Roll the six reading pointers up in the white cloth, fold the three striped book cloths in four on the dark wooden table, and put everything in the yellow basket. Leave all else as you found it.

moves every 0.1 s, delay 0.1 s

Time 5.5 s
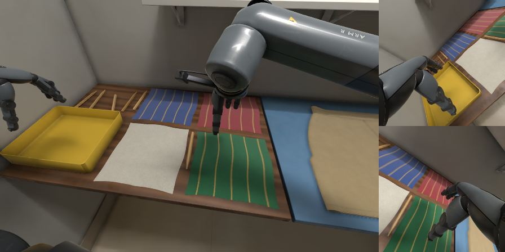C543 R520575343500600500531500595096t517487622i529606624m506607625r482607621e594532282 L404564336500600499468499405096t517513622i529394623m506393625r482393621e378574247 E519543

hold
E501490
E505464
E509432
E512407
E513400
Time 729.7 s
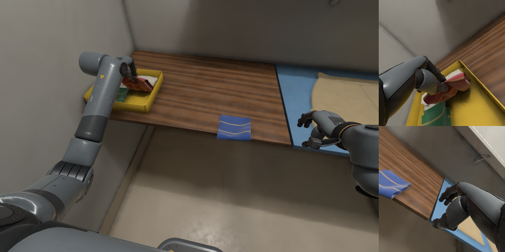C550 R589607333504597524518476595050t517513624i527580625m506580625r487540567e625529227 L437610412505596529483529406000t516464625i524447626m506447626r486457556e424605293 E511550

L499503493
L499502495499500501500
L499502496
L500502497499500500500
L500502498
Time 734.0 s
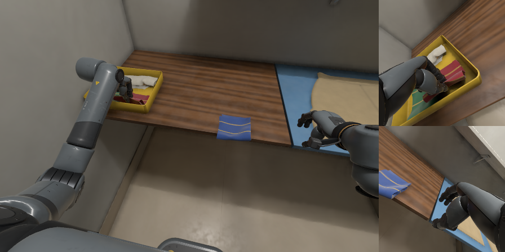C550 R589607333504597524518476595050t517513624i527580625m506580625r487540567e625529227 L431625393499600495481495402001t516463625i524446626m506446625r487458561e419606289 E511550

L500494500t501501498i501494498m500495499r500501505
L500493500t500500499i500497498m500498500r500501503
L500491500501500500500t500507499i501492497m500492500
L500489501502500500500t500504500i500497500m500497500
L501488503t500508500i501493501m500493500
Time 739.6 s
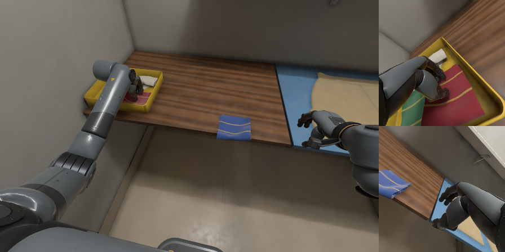C550 R589607333504597524518476595050t517513624i527580625m506580625r487540567e625529227 L437632408500600500481500402025t517474624i525432625m506432624r487460566e425602298 E511550

L501502505m500498501
L501502503
L500502502t500501500m500499501
Li500499500
hold
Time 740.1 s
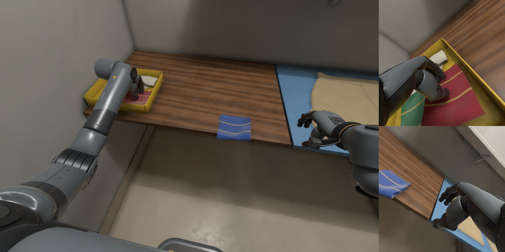C550 R589607333504597524518476595050t517513624i527580625m506580625r487540567e625529227 L437632410500600500481500402026t517474624i525432625m506432625r487460566e426601299 E511550

Lt500501499
hold
L500499500
L500496500
L499492500t500500501m500499500
L499485500i500501500m500500499
L501478500t500502500i500498499m500498499
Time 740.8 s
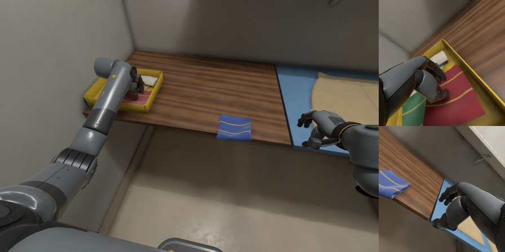C550 R589607333504597524518476595050t517513624i527580625m506580625r487540567e625529227 L437630410500600500481500402028t517475623i526431625m506431625r487460566e426600299 E511550

L503472500501500500500t500502500
L505471499502500500500t500504500i500496500m500496500
L507472497504500499500
L512475493505500499500t500505500i500495500m500496500
L519480486507500499500m500497500
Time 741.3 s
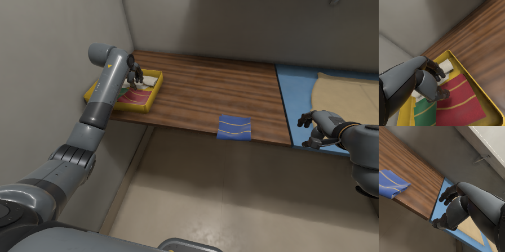C550 R589607333504597524518476595050t517513624i527580625m506580625r487540567e625529227 L439616410501600504481504402034t517478624i526428625m506427625r487460566e425599301 E511550

L527484480509500498500t500504500i500496500m500497500
L534487474510500498500t500504500i500496500m500496500
L537491472510500498500t500504500m500496500
L538496471509500498500t500505500i500496500m500496500
L540499471509500498500m500497500
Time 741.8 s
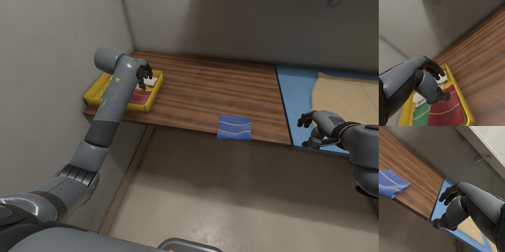C550 R589607333504597524518476595050t517513624i527580625m506580625r487540567e625529227 L455608399504598521482521404045t516484624i526422625m506422625r487460566e427608291 E511550

L541500471509500498500t500504500i500496500m500496500
L543501470509500498500t500503500i500497500
L544501469508500498500t500505500i500495500m500495500
L544502470508500498500
L544503470508500498500t500505500i500495500m500495500e504508479
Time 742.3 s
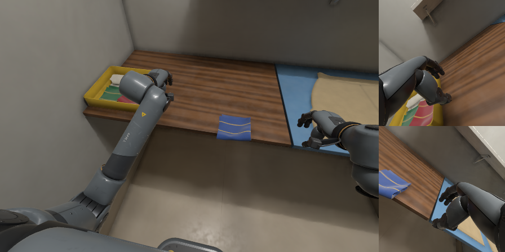C550 R589607333504597524518476595050t517513624i527580625m506580625r487540567e625529227 L478608384507593537483538409056t516489624i527417625m506417625r487460566e435618275 E511550

L544504471508500498500e500505482
L543504472509500498500t500504500i500496500m500496500e502504485
L544505472509500498500e502503488
L545507472508500498500e501502493
L545509471509500498500e502501496
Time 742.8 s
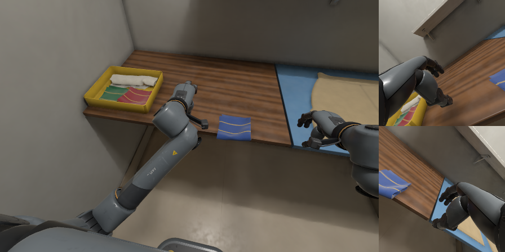C550 R589607333504597524518476595050t517513624i527580625m506580625r487540567e625529227 L505609367510584554485555418068t516495624i527411625m506410625r487460566e438622265 E511550

L546512471509500498500e503501500
L545514472509500498500e504500504
L543515473509500498500e506498509
L538516476508501498500e505497512
L530517481508501498500e507498509
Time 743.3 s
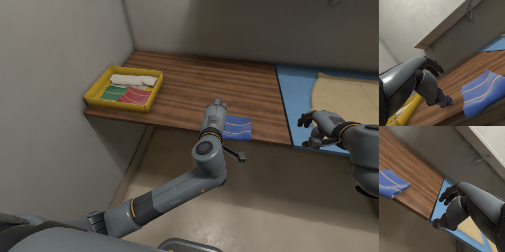C550 R589607333504597524518476595050t517513624i527580625m506580625r487540567e625529227 L527615353512573567487568428069t516496624i527410625m506410625r487460566e440622267 E511550

L523518486507500498500e507500503
L516518490506500499500
L512519492506500499500
L510521493506500498500
L507521495506500499500
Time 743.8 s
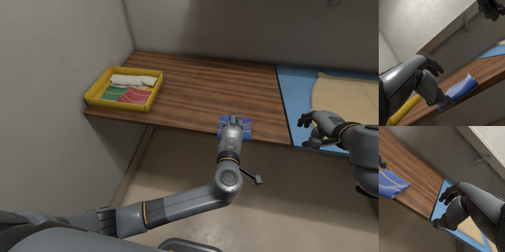C550 R589607333504597524518476595050t517513624i527580625m506580625r487540567e625529227 L539624346514563576488578438069t516496624i527410625m506410625r487460566e444621269 E511550

L505520496505500499500
L504518498505500499500
L503514501505501499500
L502510503503501499500
L500505502501500500500
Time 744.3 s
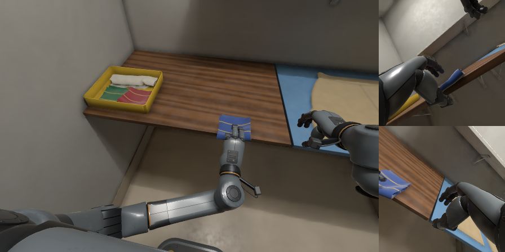C550 R589607333504597524518476595050t517513624i527580625m506580625r487540567e625529227 L542634344516554583490584447069t516496624i527410625m506410625r487460566e445621271 E511550

hold
L500500500500500500500
L500500500
hold
L501500503
L502500511
